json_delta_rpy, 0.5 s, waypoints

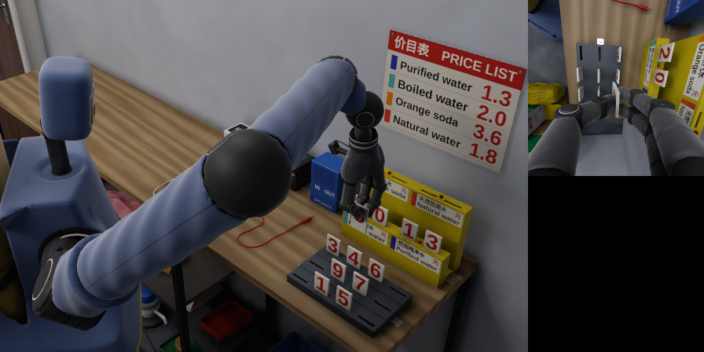R 701 -120 1070, 8 6 -99, 82 56 10, 0, tips 0 -11 176, 15 10 178, -15 11 178. Base. Camera 289 -1149 1884, 15 82 -55, 98 -18 -1

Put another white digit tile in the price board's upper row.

{"arm": {"position": {"x": 195.3, "y": -3.6, "z": 50.5}, "rotation": {"roll": 0.0, "pitch": 0.3, "yaw": -0.4}, "thumb": {"thumb_x": 0.0, "thumb_y": 25.0, "thumb_z": -13.9}, "index": {"index_x": 0.0, "index_y": -21.5, "index_z": -10.7}, "middle": {"middle_x": 0.0, "middle_y": -19.5, "middle_z": -9.5}}, "base": {"forward": 0.1, "left": -0.1, "turn_left": 0.0}}
